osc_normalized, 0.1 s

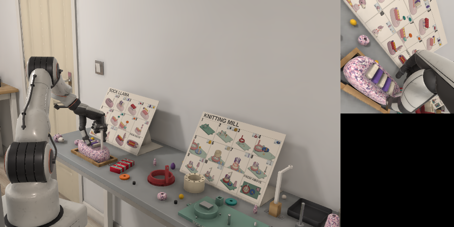R 712 217 915, -18 -36 -92, 91 -41 -1, 39, tips 21 25 177, 22 108 178, 9 62 105, -14 57 94, -30 55 85. Base. Camera -669 -732 1552, 89 36 -29, 39 -92 3

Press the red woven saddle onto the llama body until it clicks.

[-0.001, -0.001, 0.081, 0.025, -0.023, -0.101, 0.22, 0.000, 0.000, 0.000, 0.000, 0.000, 0.000, 0.000, 0.000, 0.000, 0.000, 0.000, 0.000, 0.000, 0.000, 0.000, 0.000, 0.000, 0.000]
